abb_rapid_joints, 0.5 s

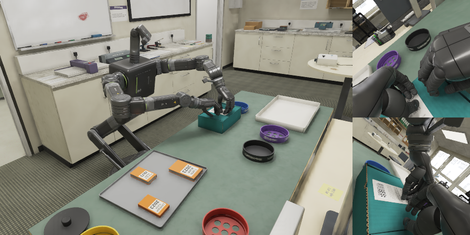R joints 98 39 -91 94 82 -22 6, 620 -25 93, 29 38 -88, 54 70 48, 11, tips 16 35 124, 21 61 126, 4 61 125, -12 62 121, -28 64 109. L joints 107 23 -93 76 77 -58 43, 654 33 91, -4 -11 -99, -95 30 0, 8, tips 15 -36 124, 21 -59 125, 4 -58 125, -13 -58 122, -27 -61 109. Torso joints 172. Base. Camera 1100 -1139 654, -49 75 -43, 85 53 -3
T_ROB_R: MoveAbsJ [97.8,39.3,-91.1,94.0,82.4,-22.1,6.1], vmax, fine, tool0;
T_ROB_R: g_MoveTo 11.4;
T_ROB_R: Set_thumb [15.7,34.8,123.8];
T_ROB_R: Set_index [21.3,61.1,125.6];
T_ROB_R: Set_middle [4.0,61.4,125.4];
T_ROB_R: Set_ring [-12.3,61.6,121.2];
T_ROB_R: Set_little [-27.5,64.0,109.1];
T_ROB_L: MoveAbsJ [106.9,22.9,-92.8,76.4,77.0,-58.3,43.4], vmax, fine, tool0;
T_ROB_L: g_MoveTo 7.7;
T_ROB_L: Set_thumb [15.3,-35.7,123.9];
T_ROB_L: Set_index [21.4,-58.6,125.3];
T_ROB_L: Set_middle [4.2,-58.1,125.2];
T_ROB_L: Set_ring [-12.9,-58.5,121.7];
T_ROB_L: Set_little [-27.3,-60.8,109.5];
Set_torso [172.1];
Set_base [0.0,0.0,0.0];

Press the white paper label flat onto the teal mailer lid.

T_ROB_R: MoveAbsJ [97.3,39.2,-91.4,93.6,82.2,-21.9,5.7], vmax, fine, tool0;
T_ROB_R: g_MoveTo 28.4;
T_ROB_R: Set_thumb [11.3,17.0,126.3];
T_ROB_R: Set_index [20.5,61.1,125.6];
T_ROB_R: Set_middle [4.0,61.3,125.4];
T_ROB_R: Set_ring [-12.3,61.5,121.2];
T_ROB_L: MoveAbsJ [108.5,30.0,-94.5,94.1,71.6,-60.2,55.6], vmax, fine, tool0;
T_ROB_L: g_MoveTo 7.4;
T_ROB_L: Set_thumb [15.3,-35.6,123.9];
T_ROB_L: Set_middle [4.0,-58.1,125.3];
Set_torso [171.2];
Set_base [-0.1,-0.1,0.0];
